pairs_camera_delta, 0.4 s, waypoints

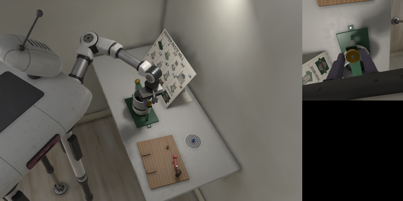R -10 13 1405, -9 61 79, -91 28 -32, 37. Camera 1304, 9 -61 -79

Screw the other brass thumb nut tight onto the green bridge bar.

position x=+0 y=+0 z=+0 rotation rx=+0.1 ry=-0.4 rz=-0.6 grip=-37
